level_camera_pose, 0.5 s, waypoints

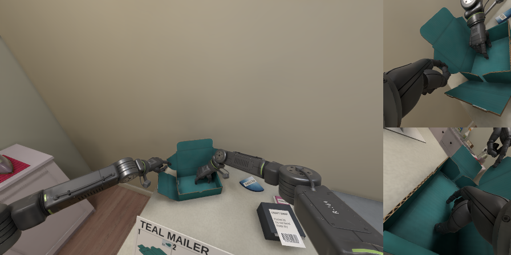R 60 636 416, 0 100 0, -99 0 -10, 37, tips 13 5 104, 14 74 106, 5 36 62, -8 34 55, -18 31 46. L -147 528 402, 13 97 20, -54 24 -81, 0, tips 27 -66 79, 25 -92 102, 4 -34 54, -9 -31 49, -19 -32 46. Base. Camera 1451, 0 55 83, 100 0 0
R515659354500600500401500490037t500500500i500500500m500500500r500500500l500500500 L463632351513597520446524419000t500500500i500500500m500500500r500500500l500500500 B500500500

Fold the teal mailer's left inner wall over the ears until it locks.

R515661354501600500401501490037i499500500m500500499r500500499 L461633363515597519437524426000i498500500
